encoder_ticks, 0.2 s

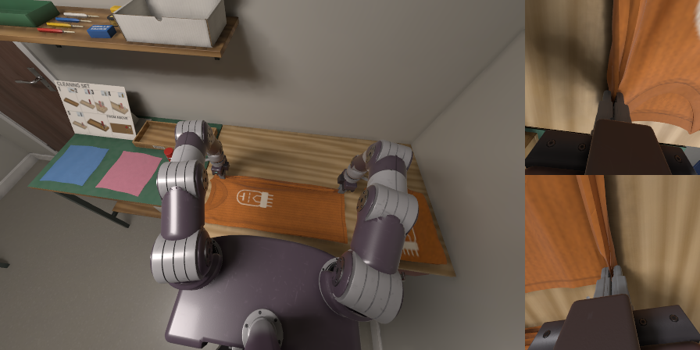R joints 16 73 11 68 0 28 -106, 514 -316 830, -1 0 -100, 100 -1 -1, 6. L joints 13 70 16 68 0 27 -104, 511 295 830, -1 0 -100, -100 1 1, 6. Torso joints 826. Base. Camera 13 10 1687, 53 8 -85, 15 -99 0
2228,2875,2178,2822,2051,2368,845,6,2200,2841,2229,2820,2050,2352,866,6,826,0,0,2048

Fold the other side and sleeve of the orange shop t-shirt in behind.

2228,2881,2176,2814,2051,2370,845,5,2199,2846,2227,2814,2050,2352,866,4,826,0,0,2048
